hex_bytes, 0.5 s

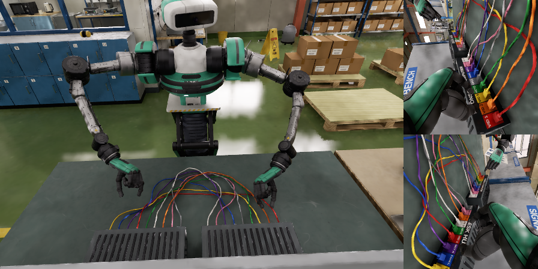R -288 650 534, 2 77 -64, 100 -1 2, 32, tips 15 14 124, 15 79 125, 6 44 74, -10 40 66, -21 39 60. L 217 695 506, 5 64 -76, 100 -1 6, 10, tips 15 -28 124, 16 -65 125, 7 -43 74, -10 -40 66, -21 -39 59. Base. Camera 795, -2 59 81, 100 3 0

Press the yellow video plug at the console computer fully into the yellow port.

800800800800800800A9680080080080080080080080080080080080080080080087D6D19AB85676085FE22800800800800800800800800800800800800800800800800800800
